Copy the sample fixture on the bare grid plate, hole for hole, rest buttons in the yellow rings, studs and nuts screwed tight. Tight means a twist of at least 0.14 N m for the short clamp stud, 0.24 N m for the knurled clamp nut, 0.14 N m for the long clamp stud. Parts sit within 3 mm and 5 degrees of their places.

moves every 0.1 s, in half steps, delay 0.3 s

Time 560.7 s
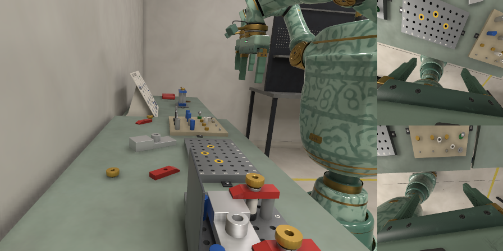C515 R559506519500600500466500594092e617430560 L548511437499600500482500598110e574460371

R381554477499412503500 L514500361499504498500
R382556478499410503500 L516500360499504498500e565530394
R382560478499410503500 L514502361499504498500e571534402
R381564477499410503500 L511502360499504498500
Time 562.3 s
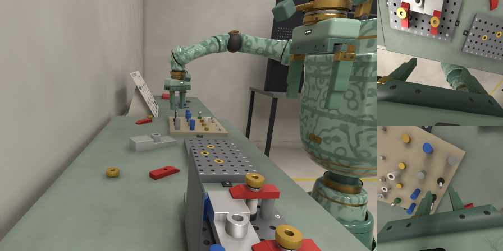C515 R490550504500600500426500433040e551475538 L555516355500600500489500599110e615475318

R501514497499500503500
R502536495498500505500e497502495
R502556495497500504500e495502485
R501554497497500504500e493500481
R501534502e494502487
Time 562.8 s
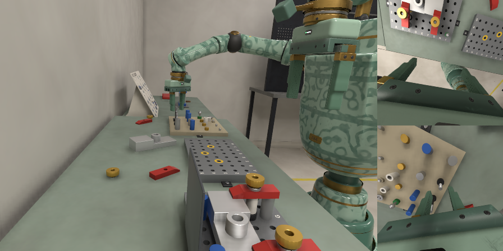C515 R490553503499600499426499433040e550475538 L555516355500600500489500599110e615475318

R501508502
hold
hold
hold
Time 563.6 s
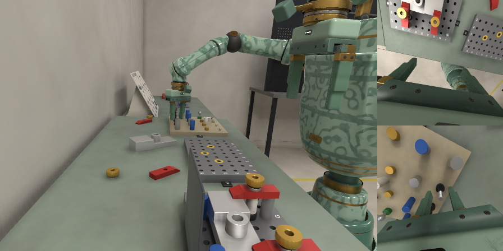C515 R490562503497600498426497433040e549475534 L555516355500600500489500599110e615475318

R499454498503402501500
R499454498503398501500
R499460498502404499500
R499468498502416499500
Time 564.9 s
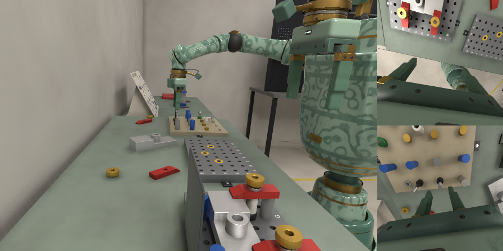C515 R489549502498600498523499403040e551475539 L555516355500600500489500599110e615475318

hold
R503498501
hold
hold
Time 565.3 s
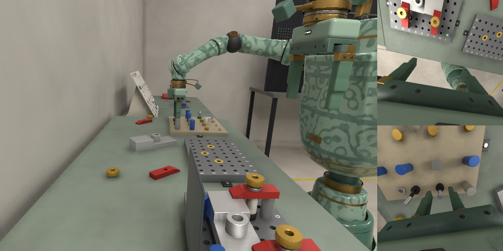C515 R490560502499600498523499403040e549475534 L555516355500600500489500599110e615475318

hold
R500496500500496500500
R500478500500482500500
R499460498500466500500
R498456496502462499500
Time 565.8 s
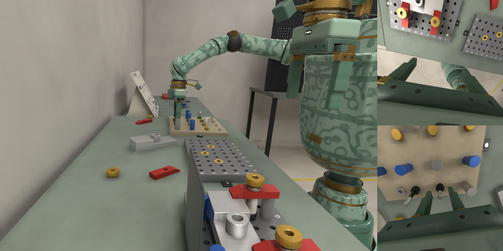C515 R490560502499600498522499403040e549475534 L555516355500600500489500599110e615475318

R499464498501468497500
R499480498499482498500
R500494500500494500500
hold
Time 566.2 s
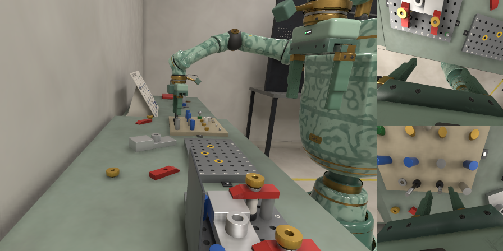C515 R490554502499600498541499409040e550473535 L555516355500600500489500599110e615475318

R502498499
R502502499
R503524501
R504548505e496518495
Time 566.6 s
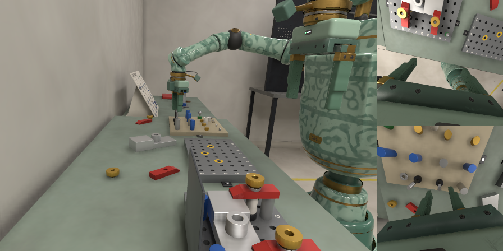C515 R489552502499600499548499412040e550472535 L555516355500600500489500599110e615475318

R504548505e493514490
R504524503498498501500e496506495
R503506501
R501498502500500500500
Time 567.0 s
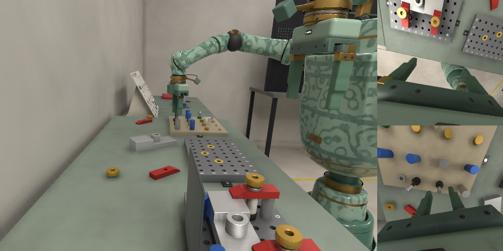C515 R490557502500600499548499412040e549474535 L555516355500600500489500599110e615475318

hold
hold
R502478499
R502454499e509484514
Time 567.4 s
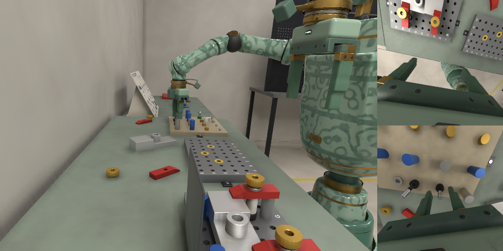C515 R490560502499600498549499413040e549475534 L555516355500600500489500599110e615475318

R500434500e509480515
R503428501
R511420504e517468523
R525418510e524466533
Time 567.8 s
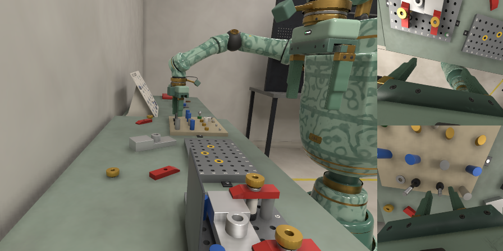C515 R490555502499600498549499413040e550473535 L555516355500600500489500599110e615475318

R545420521e540460552
R562424528e550456560
R565440529499500498500
R558462526
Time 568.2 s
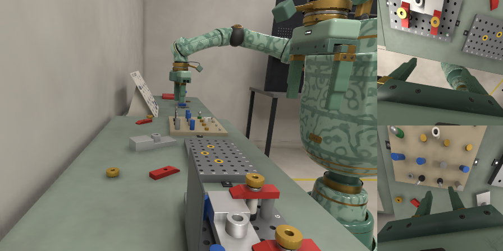C515 R492539503499600498549499413040e554467540 L555516355500600500489500599110e615475318

R550470523
R551472524
R570464531499500498500
R588458541
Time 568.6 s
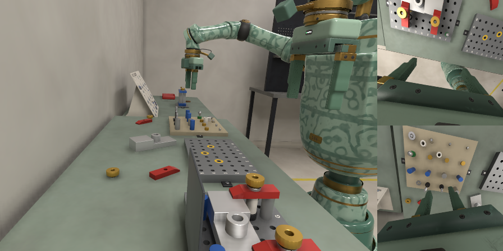C515 R504527509499600498549499413040e563460552 L555516355500600500489500599110e615475318

R596458543
R596462543
R589468540
R581472537
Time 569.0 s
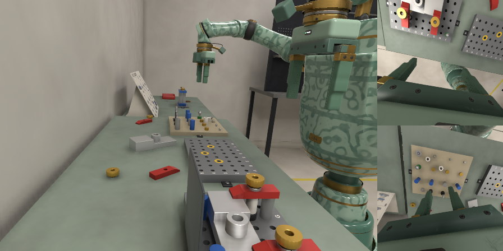C515 R518519516498600498549499413040e575458563 L555516355500600500489500599110e615475318

R572476530
R558482526
R534490515
R513498505
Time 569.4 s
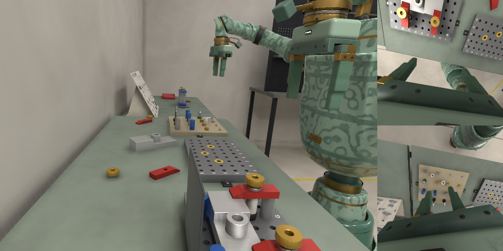C515 R536512525498600498549499413040e590463575 L555516355500600500489500599110e615475318

hold
R502500499499500498500
hold
hold
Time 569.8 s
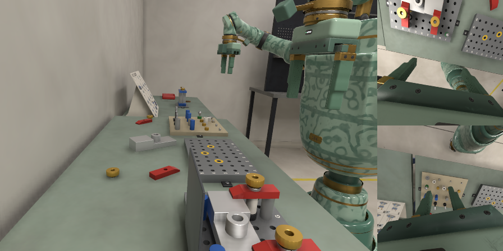C515 R544510528499600498549499413040e596467579 L555516355500600500489500599110e615475318

R500500504
R496500511498504501500
R491502518495508503500
R489506527492512502500e513520509
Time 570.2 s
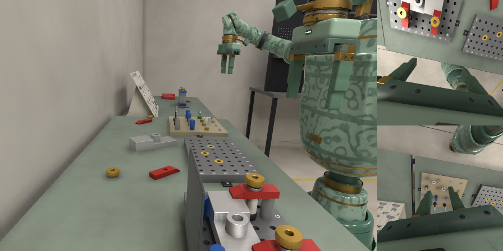C515 R544510528499600498549499413040e596467579 L555516355500600500489500599110e615475318

R484510536492514502500e517526512
R479514541490516502500e518538514
R477524544486516502500e514548511
R474532543483518501500e509562509
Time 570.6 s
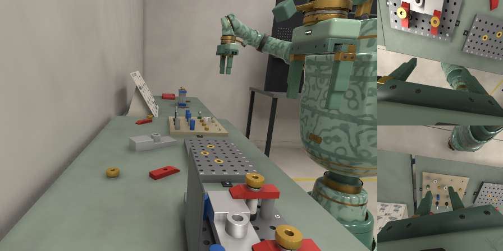C515 R542511532498600494544496410040e598471581 L555516355500600500489500599110e615475318

R470542540484516499500
R468552531484514499500
R462560518483512497500
R459566502482506495500
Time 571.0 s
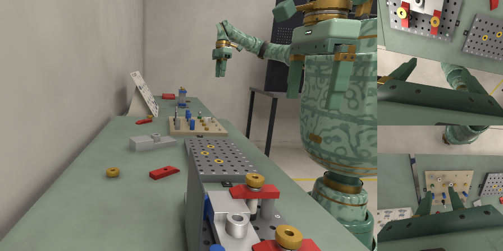C515 R537515541496599484533487407040e601481583 L555516355500600500489500599110e615475318

R451566485485500496500
R444566465489496496500
R439562445491490495500
R435554429496486495500
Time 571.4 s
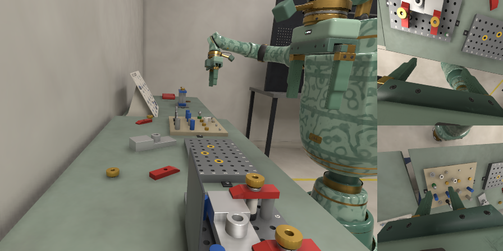C515 R530527545498596472525473407040e600480583 L555516355500600500489500599110e615475318

R436540420502482499500
R437524413507480501500
R439510412510480502500
R441498413514482502500
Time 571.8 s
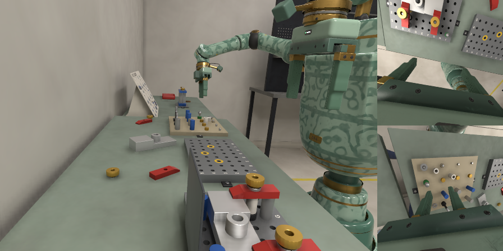C515 R517540535505594466529466411040e581467572 L555516355500600500489500599110e615475318

R446488419518484505500
R451478428521486508500e452496427
R458472440521490508500
R463472453519494509500
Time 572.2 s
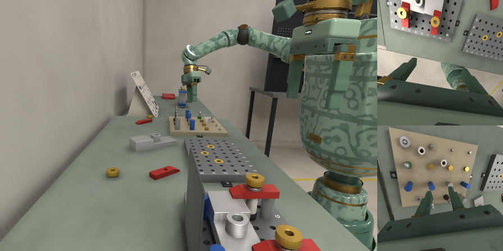C515 R504544517509596474542473413040e563464554 L555516355500600500489500599110e615475318

R467468463519498509500
R474470473518498509500
R480474481512498507500
R486482489509500505500
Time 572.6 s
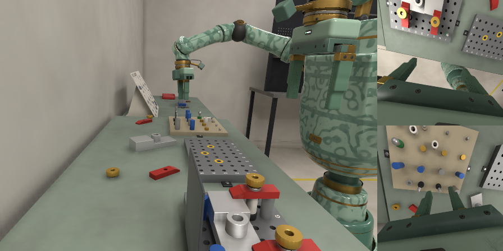C515 R495539505506599489549488414040e555462539 L555516355500600500489500599110e615475318

R494490496
R499496498501500502500
R502498499501500502500
hold
